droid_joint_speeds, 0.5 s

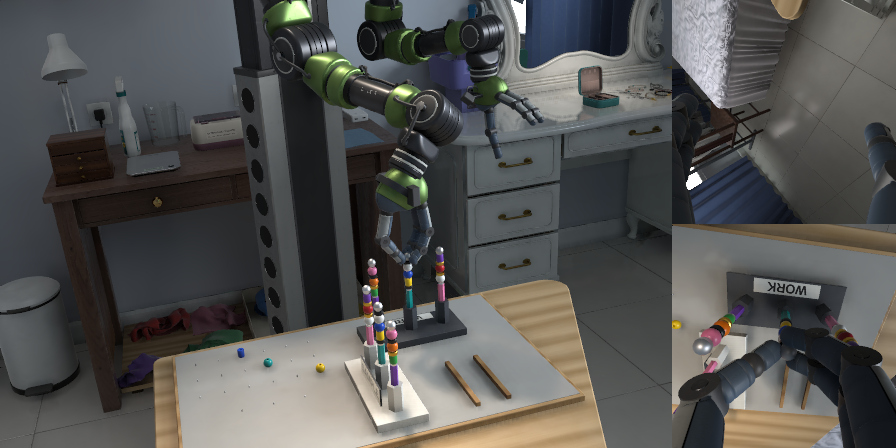R joints -5 27 54 -38 -92 -73, 604 -246 169, 0 1 -100, 16 99 1, 0, tips 0 -10 145, 12 6 145, -12 8 147. L joints 0 -18 119 -2 -100 -3, 438 224 246, 65 0 -76, -75 6 -65, 126, tips 0 75 145, 12 -74 147, -12 -74 147. Torso joints 820. Base. Camera 1453 -957 670, -77 52 -37, 59 81 -9

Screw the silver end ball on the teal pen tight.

[0.06, 0.23, -0.39, 0.34, -0.28, 0.77, 1.00, 0.000, 0.000, 0.000, 0.000, 0.000, 0.000, 0.000, 0.000, 0.000, 0.00, 0.00, 0.00, 0.00, 0.00, 0.00, 0.00, 0.000, 0.000, 0.000, 0.000, 0.000, 0.000, 0.000, 0.000, 0.000, 0.000, 0.000, 0.000, 0.000]
